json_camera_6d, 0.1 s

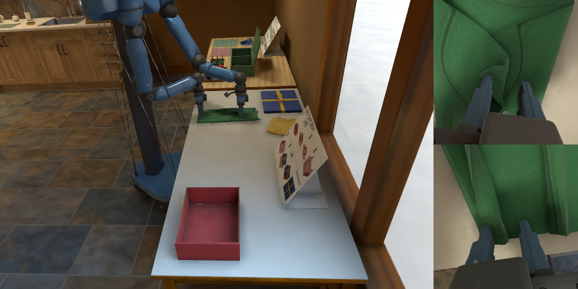R -103 -217 2010, 6 82 57, -5 57 -82, 34. L 153 -203 1944, 6 82 56, -5 57 -82, 34. Base. Camera 974, -6 -82 -56
{"right": {"position": [-0.103, -0.217, 2.010], "rotation": [0.997, -0.023, -0.079, -0.052, 0.568, -0.821], "gripper": 0.034}, "left": {"position": [0.153, -0.203, 1.944], "rotation": [0.997, -0.023, -0.075, -0.049, 0.566, -0.823], "gripper": 0.034}, "base": [0.000, 0.000, 0.000]}

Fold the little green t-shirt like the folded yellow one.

{"right": {"position": [-0.104, -0.212, 2.001], "rotation": [0.997, -0.022, -0.079, -0.052, 0.568, -0.822], "gripper": 0.034}, "left": {"position": [0.153, -0.198, 1.932], "rotation": [0.996, -0.035, -0.083, -0.049, 0.566, -0.823], "gripper": 0.034}, "base": [0.000, 0.000, 0.000]}
